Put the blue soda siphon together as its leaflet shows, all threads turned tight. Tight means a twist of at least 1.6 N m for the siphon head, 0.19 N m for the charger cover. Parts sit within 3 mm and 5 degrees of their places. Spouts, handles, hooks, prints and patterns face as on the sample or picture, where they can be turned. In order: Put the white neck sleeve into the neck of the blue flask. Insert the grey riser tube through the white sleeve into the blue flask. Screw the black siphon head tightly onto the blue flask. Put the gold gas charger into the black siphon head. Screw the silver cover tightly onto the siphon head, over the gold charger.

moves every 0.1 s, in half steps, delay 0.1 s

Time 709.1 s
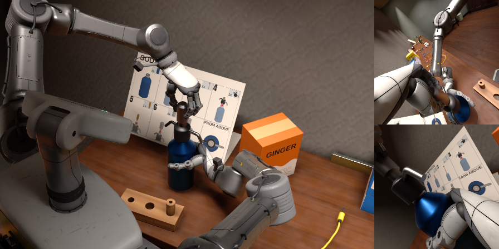C538 R495763545403518518518500598072t511504633i525595635m508589637r490596632e549704445 L500717544502600501425501566027t515472634i526430635m507429635r489453560e400646546

Rt490527498 L499502498500614500500t499481495
Rt490527498 L500500496501616502500t498481495
Rt490527498 L499500494501614502500t498481495
Rt490527498 L498500494501614502500t498481495e619514493
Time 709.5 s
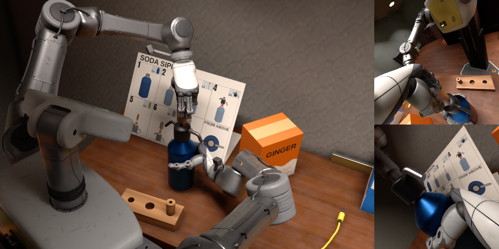C538 R495763546403518518518500598072t511504633i525595635m508589637r490596632e549703445 L500717544503600500494501600027t515472634i526430635m507429635r489453560e420651548

Rt490527498 L498500496502616504500t498481495
Rt490527498 L498500496503616503500t498481495
Rt490527498 L500500496503614503500t498481495
Rt490527498 L499500498502614504500t498481495e578480469
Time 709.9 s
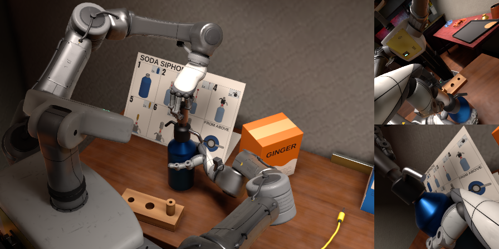C538 R495763545403518518518500598072t511504633i525595635m508589637r490596632e549704445 L500717544503600498568500573027t515472634i526430635m507429635r489453560e438650545

Rt490527498 L501500497502616504500t498481495e567462463
Rt490527498 L500500496503616501500t498481495e553446460
Rt490527498 L500498496503616501500t498481495e533446464
Rt490527498 L498498496503614501500t498481495
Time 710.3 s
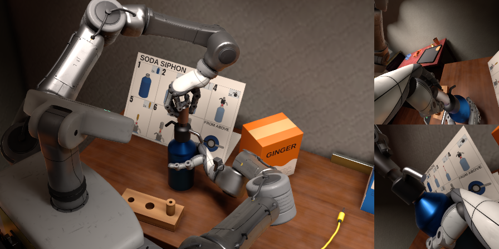C538 R495763545403518518518500598072t511504633i525595635m508589637r490596632e549704445 L500717545501600498599499512027t515472634i526430635m507429635r489453560e445643539

Rt490527498 L498500496503616501500t498481495
Rt490527498 L501500497503616501500t498481495e480466489
Rt490527498 L501500497503616501500t498481495
Rt490527498 L499500494503614501500t498481495
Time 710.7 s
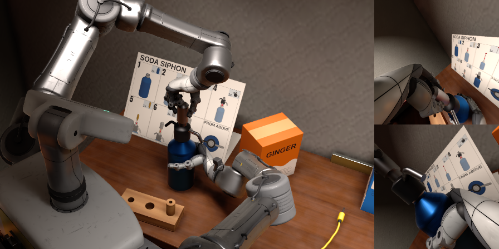C538 R495763546403518518518500598072t511504633i524595635m508589637r490596632e549704445 L500717545499600498577500436027t515472634i526430635m507429635r489453560e443634536

Rt490527498 L499500494503614501500t498481495
Rt490527498 L499500494502614499500t497481495
Rt490527498 L499500494502614499500t497481495
Rt490527498 L498500494500616500500t497481494
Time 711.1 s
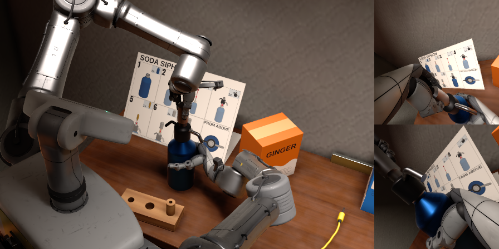C538 R495763545403518518518500598072t511504633i524595635m508589637r490596632e549704445 L501717544499600500498500400027t515472634i526430635m507429635r489453560e424630538

Rt490527498 L498500494500616500500t497481494
Rt490527498 L498500494502614499500t497481495e392532516
Rt490527498 L497502493501610497500t497481495
Rt490527498 L497502493499604498500t497481495
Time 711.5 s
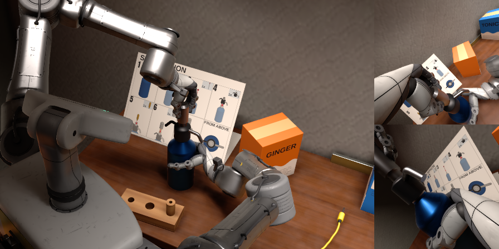C538 R495763545403518518518499598072t511504633i525595635m508589637r490596632e549704445 L500717544498600502427500432027t515472634i526430635m507429635r489453560e402635541

Rt490527498 L497500497499588498500t497481495
Rt490527498 L499500498499570498500t497481495
Rt490527498 L499500498499540498500t497481495
Rt490527498 L499500498499516498500t497481495
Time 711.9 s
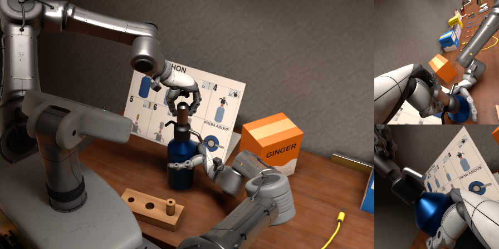C538 R495763546403518518518499598072t511504633i525595635m508589637r490596632e549704445 L500717544499600502404500473027t515473634i526430635m507429635r489453560e394641543

Rt490527498 Lt497481495
Rt490527498 Lt497481495
Rt490527498 Lt497486496i499507498m500506498
Rt490527498 L498500496t499495499i500502499m500502499
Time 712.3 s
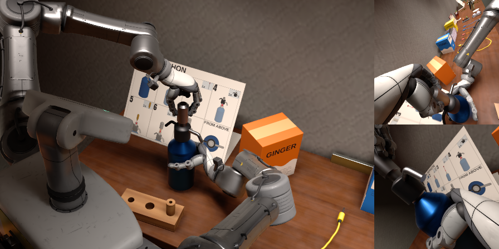C538 R495763545403518518518500598072t511504633i525595635m508589637r490596632e549704445 L500717544500600502403501476027t515473634i526430635m507429635r489453560e392643543

Rt490527498 L498498496500498500500t500501500i500499500m500499500
Rt490527498 L499494498497484499500
Rt490527498 L497490499496468500500i500499500m500499500e515478494
Rt490527498 L498490494496442502500t500500499i500499500m500499500e533462490
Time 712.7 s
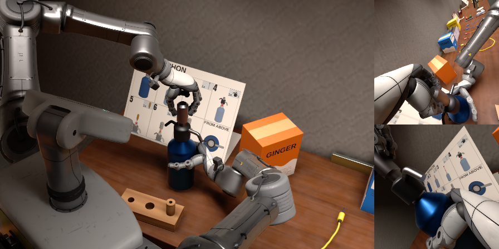C538 R495763546403518518518500598072t511504633i525595635m508589637r490596632e549704445 L500717544501600501405501470030t514475634i526428635m507428635r489453560e392642543

Rt490527498 L499494492499420503500t500502500i500497500m500497500
Rt490527498 L502494495503404501500t499506500i499492500m500492500r500501503
Rt490527498 L501494497503392501500i499491500m500492500r500503506
Rt490527498 L501494497503384501500r500503507e618462487
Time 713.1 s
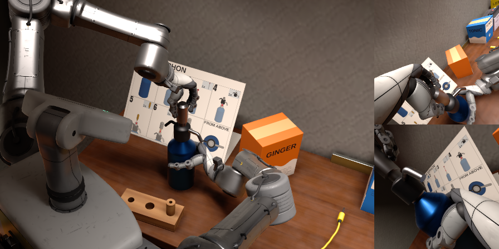C538 R495763545403518518518500598072t511504633i525595635m508589637r490596632e549703445 L500716544500600499444499417043t514479634i526421635m507420635r489455563e406633540

Rt490527498 L501496497503382501500t500501500i500498500r500502507
Rt490527498 L500496496503384503500
Rt490527498 L499498494502382504500r500500503e620498481
Rt490527498 L499498494501382502500
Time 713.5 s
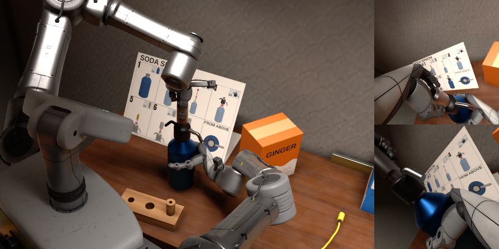C538 R495763545403518518518500598072t511504633i525595635m508589637r490596632e549703445 L500716544501600499513499401046t514481634i526418635m507418635r489457570e423629538

Rt490527498 L499498494501382502500
Rt490527498 L498498496499384503500
Rt490527498 L498498496499384503500e565538499
Rt490527498 L498500494499384503500
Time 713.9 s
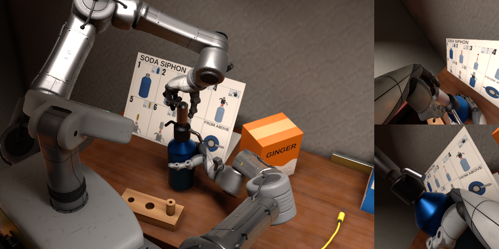C538 R495763545403518518518500598072t511504633i525595635m508589637r490596632e549703445 L500716544501600500582499442046t514481634i526419635m507418635r489457571e441632536

Rt490527498 L499498494500382500500
Rt490527498 L498498494500382500500e518546516
Rt490527498 L498498496498384501500
Rt490527498 L498498496497384499500
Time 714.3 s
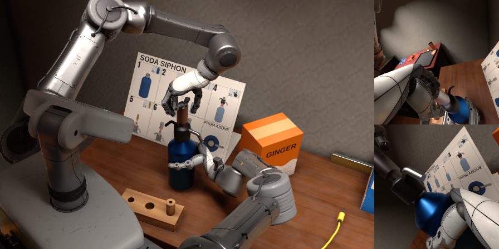C538 R495763546403518518518500598072t511504633i525595635m508589637r490596632e549703445 L500716544500600501595500531046t514481634i526419635m507418635r489457571e446641538

Rt490527498 L498500496499384498500e467534525
Rt490527498 L498498494499384498500
Rt490527498 L498496494499384498500
Rt490527498 L498496496498384496500e421508523
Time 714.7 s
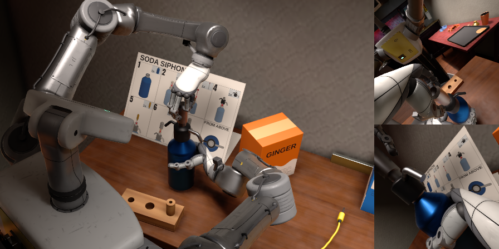C538 R495763546403518518518500598072t511504633i525595635m508589637r490596632e549703445 L500716544499600501551499586046t514481634i526419635m507418635r489457571e439645542

Rt490527498 L498496496498384496500
Rt490527498 L498496496498392496500
Rt490527498 L498496494498412496500
Rt490527498 L500496496498442496500
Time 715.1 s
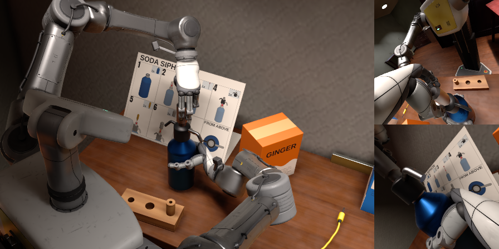C538 R495763545403518518518500598072t511504633i525595635m508589637r490596632e549703445 L500716544499600501470499595046t514481634i526419635m507418635r489457571e417644546

Rt490527498
Rt490527498 L500498496499492498500
Rt490527498 L500498496
Rt490527498
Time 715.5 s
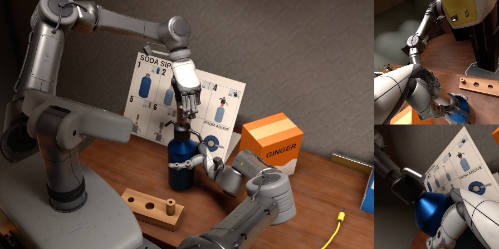C538 R495763545403518518518500598072t511504633i525595635m508589637r490596632e549703445 L500716544500600500459500591046t514481634i526419635m507418635r489457571e414643546

Rt490527498 L498498494t500497500i500503500m500503500
Rt490527498 L495500493501502497500t501496500i500505500m500505500
Rt490527498 L496500495
Rt490527498 Lt500497500i500505500m500505500
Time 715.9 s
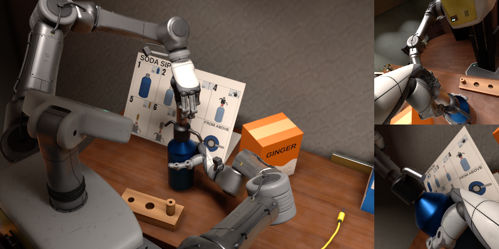C538 R495763545403518518518500598072t511504633i525595635m508589637r490596632e549703445 L500716544501600500459501591038t514477634i526423635m507422635r489457571e413644546

Rt490527498 Lt500497500i500504500m500505500
Rt490527498 Li500504500m500505500
Rt490527498 Lt500497500i500505500m500505500
Rt490527498 Lt500497500m501500500
Rt490527498 Lt500500501i499500500m500501500
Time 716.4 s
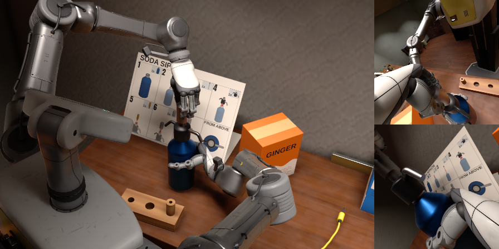C538 R495763545403518518518500598072t511504633i525595635m508589637r490596632e549703445 L500716544501600500459501591030t514475634i526428636m507427636r489457571e413644546

Rt490527498 Lt500492498i499503499m500505498r500500499
Rt490527498 L498498496500514500500t501483496i499508498m499509497r500500497
Rt490527498 L498498496500538500500t502478494i499511497m499511496e546508502
Rt490527498 L500498496502566499500t501480494r500500497
Rt490527498 L502498495503592501500t502478494i498512497m500512496r500500497
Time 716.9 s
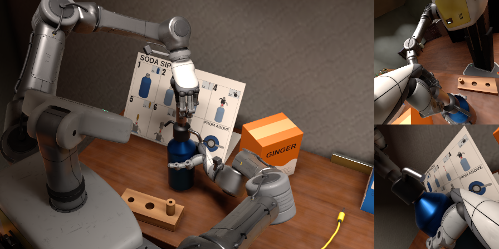C538 R494763546403519518518500598072t511504633i525595635m508589637r490596632e549703445 L499717545502600499476501597027t515472634i526429635m506429635r489457568e419644546

Rt490527498 L502498495503608501500t501479494r500500497e608512489
Rt490527498 L501498493503612501500t501479494r500499497
Rt490527498 L499496494503614501500t501478494r500499497
Rt490527498 L498496494503614501500t501478494r500499497
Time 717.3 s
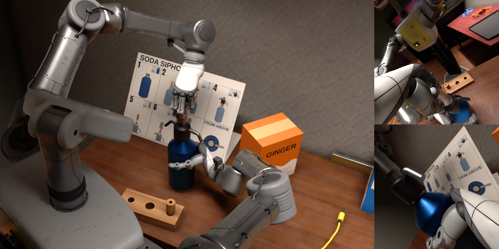C538 R495763546403518518518500598072t511504633i525595635m508589637r490596632e549703445 L500717544502600499548499588027t515472634i525429636m506429635r489456564e437645543

Rt490527498 L498496494503614501500t501478494r500499497e566484472
Rt490527498 L498498494503614501500t501478494
Rt490527498 L500498496504614500500t501478494m500511496r500499499
Rt490527498 L500498496504614500500t501478494r500499499
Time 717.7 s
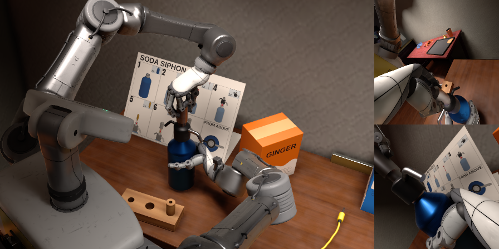C538 R495763545403518518518500598072t511504633i525595635m508589637r490596632e549703445 L500717544502600499596498527027t515473634i525429636m506429635r489455561e445641538

Rt490527498 L498496496504614500500t501478494e501464482
Rt490527498 L498496496504614500500t501478494
Rt490527498 L498496494503614501500t501478494
Rt490527498 L499498494503612501500t501478494
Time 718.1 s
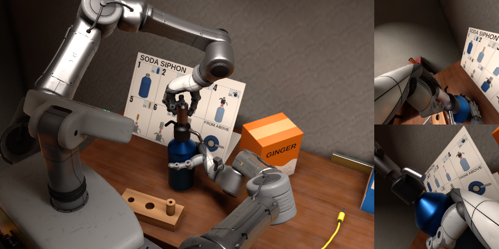C538 R495763545403518518518500598072t511504633i525595635m508589637r490596632e549703445 L500717544502600499586498449027t515473634i525429635m507429635r489454560e441633536

Rt490527498 L500498496502612499500t501478494e443476505
Rt490527498 L500498496502612499500t501478494
Rt490527498 L498496496502612499500t501478494
Rt490527498 L498498494502612499500t501478494
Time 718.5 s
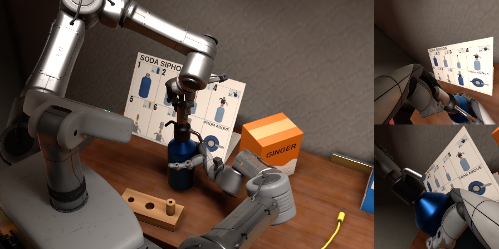C538 R495763545403518518518500598072t511504633i525595635m508589637r490596632e549703445 L500717544501600500524499403027t515473634i525429636m507429635r489454560e427629538

Rt490527498 L498498494501612497500t501478494e392514516
Rt490527498 L498498494499612498500t501478494
Rt490527497 L498498494499610498500t500478494
Rt490527498 L498498496499606498500t500478494
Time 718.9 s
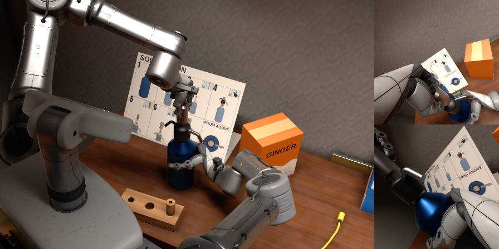C538 R495763545403518518518499598072t511504633i525595635m508589637r490596632e549704445 L500717544500600500447500415027t515473634i525429636m507429635r489454560e404633541

Rt490527498 L498498496499598498500t500478494
Rt490527498 L499498498499584498500t500478494e449538509
Rt490527498 L501498497498560496500t500478494
Rt490527498 L501496497498530496500t500478494
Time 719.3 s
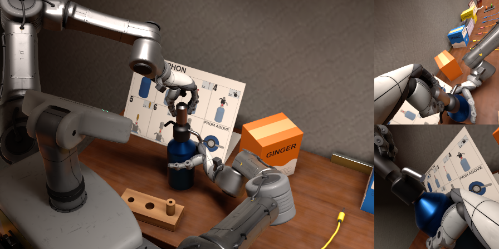C538 R495763546403518518518499598072t511504633i525595635m508589637r490596632e549704445 L499717544500600501406500465027t515473634i525429636m507429635r489454560e393640542

Rt490527498 Lt500478493
Rt490527498 Lt500480494i499511497m500510496
Rt490527498 Lt499485496i499508497m500507497
Rt490527498 Lt499491498i499505499m500505499
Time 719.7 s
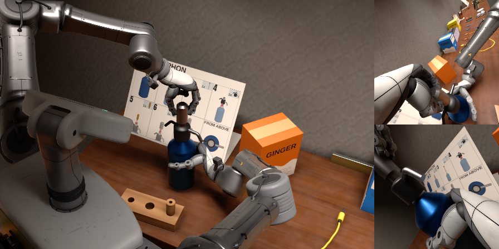C538 R495763545403518518518499598072t511504633i525595635m508589637r490596632e549703445 L500717544501600500404501472027t515473634i526429636m507429635r489454560e392641542

Rt490527498 Lt500498500i500501500m500501500
Rt490527498 L498496496t500499500i500499500m499500500
Rt490527498 L500494496t500500499m500499500
Rt490527498 L499494494500496500500i499499500
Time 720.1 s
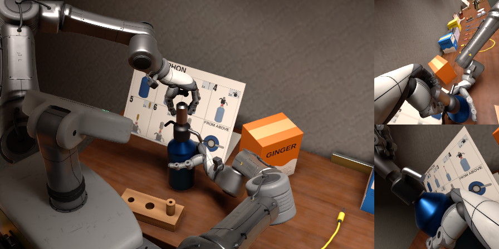C538 R495763546403518518518500598072t511504633i525595635m508589637r490596632e549703445 L500717545501600500404501472031t514475634i526428636m506428636r489454560e392641542

Rt490527498 L499494494500482500500t500501500i499499500m500499500
Rt490527498 L499496494500460500500t499504500i500496500m500496499
Rt490527498 L499496494501434502500t499507501i500491500m500491499r500502504
Rt490527498 L501496493501414502500r500501506
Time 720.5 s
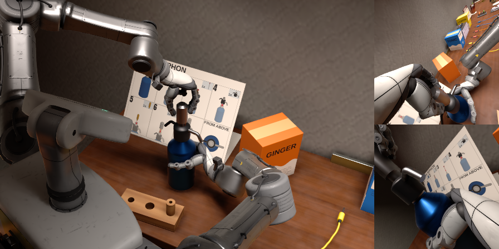C538 R495763546403518518518500598072t511504633i525595635m508589637r490596632e549703445 L499717544501600499414500448040t514479634i525423636m507423635r489454561e395637541

Rt490527498 L502496495500400500500t500502500r500501506e589454490
Rt490527498 L502496495500390500500r500501506
Rt490527498 L501496497501384502500t500499500r500501505
Rt490527498 L500496496502382504500
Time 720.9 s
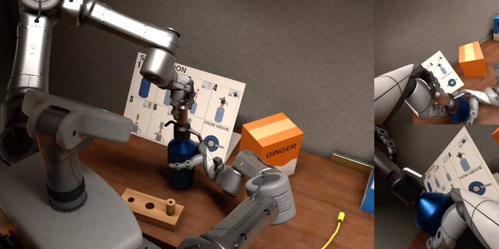C538 R495763545403518518518500598072t511504633i525595635m508589637r490596632e549703445 L500716544502600498473499404046t513481634i525418636m507418635r489456569e414629539

Rt490527498 L500496496502382504500r500500502e625490482
Rt490527498 L499498494501382502500
Rt490527498 L499498494501382502500
Rt490527498 L498498494499382503500e587528491
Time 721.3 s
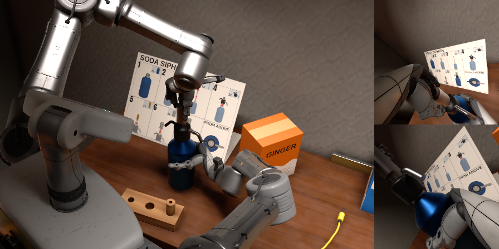C538 R495763545403518518518500598072t511504633i525595635m508589637r490596632e549703445 L500716544502600500553499415046t513480634i525418636m507418635r489456571e435629536

Rt490527498 L498498496499384503500
Rt490527498 L500498496498384501500
Rt490527498 L499500494498384501500
Rt490527498 L499500494498384501500e527546512
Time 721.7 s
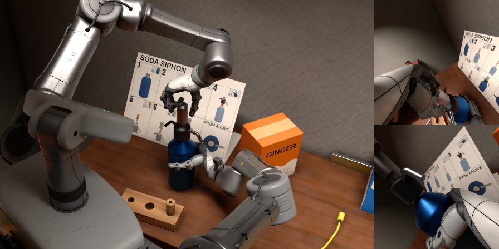C538 R495763545403518518518500598072t511504633i525595635m508589637r490596632e549703445 L500716544502600501598499481046t513480634i525418636m507418635r489456571e445636536

Rt490527498 L498498496497384499500
Rt490527498 L500498496497384499500
Rt490527498 L498498494497382499500e476538525
Rt490527498 L498498494497382499500
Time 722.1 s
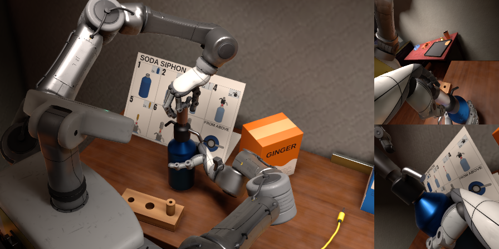C538 R495763545403518518518500598072t511504633i525595635m508589637r490596632e549703445 L500716544501600501581499559046t513480634i525418636m507418635r489456571e443643540

Rt490527498 L498498496497382497500e443518524
Rt490527498 L498498496497384497500
Rt490527498 L498496496497382499500
Rt490527498 L498496494497384499500
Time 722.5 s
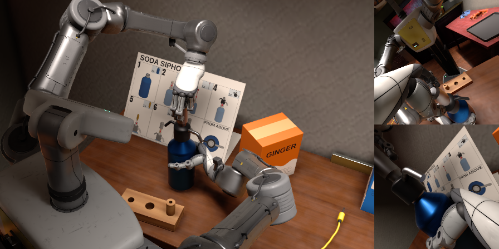C538 R495763546403518518518500598072t511504633i525595635m508589637r490596632e549703445 L500716544500600501512499599046t513480634i525418636m507418635r489456571e428644545

Rt490527498 L498496496498400496500
Rt490527498 L500496496498420496500e431492501
Rt490527498 L502496495498452496500
Rt490527498 L502496495499478498500
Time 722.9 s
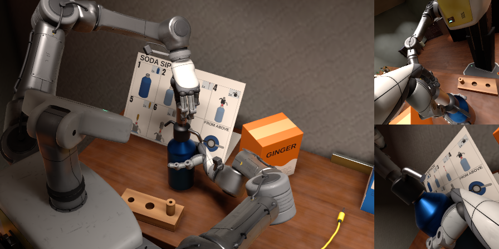C538 R495763545403518518518500598072t511504633i525595635m508589637r490596632e549703445 L499716544500600500456500590046t513480634i525418636m507418635r489456571e413642545

Rt490527498
Rt490527498
Rt490527498 Lt500499500i500502500
Rt490527498 L496498495501502497500t501495500i500505500m500504500
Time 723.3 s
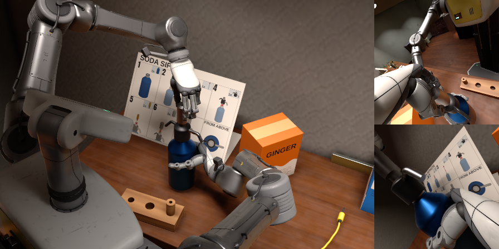C538 R495763546403518518518500598072t511504633i525595635m508589637r490596632e549703445 L500716544501600500454501589046t514480634i525418636m507418635r489456571e412642545

Rt490527498 L494500496i500506500
Rt490527498 L497500497499500498500t501495500i500506500m500504500
Rt490527498 Lt501496500i500506500m500504500
Rt490527498 Lt501496500i500506500m500504500
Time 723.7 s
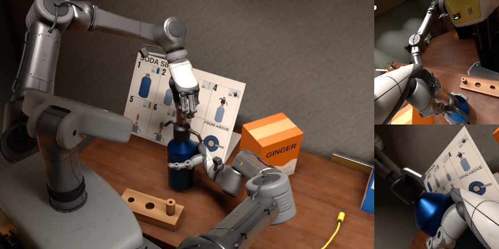C538 R495763545403518518518500598072t511504633i525595635m508589637r490596632e549703445 L499717544502600499454502589033t514474634i525426636m507423635r489456571e411643545

Rt490527498 Lt501496500i500501500m500504500
Rt490527498 Lt500501500m500504500
Rt490527498 Lt500501500m500505500
Rt490527497 Lt501493498i500506498m500502499r500500499
Rt490527498 L498498496502502499500t501484497i499510498m500505498r500500497
Rt490527498 L498498496502520499500t501485496
